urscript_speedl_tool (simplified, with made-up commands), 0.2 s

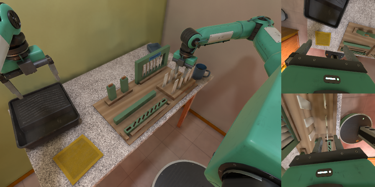R 235 513 626, 0 100 0, 78 0 -63, 40. L -330 350 349, 0 100 0, 69 0 72, 110. Camera 701, 2 74 68, 100 -3 0

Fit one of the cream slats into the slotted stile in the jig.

right: speedl(in_tool([-0.029, -0.029, 0.069, -0.03, 0.00, 0.46]), a=5)
right: rq_move(163)
left: speedl(in_tool([0.000, 0.000, 0.000, 0.00, 0.00, 0.00]), a=5)
left: rq_move(0)
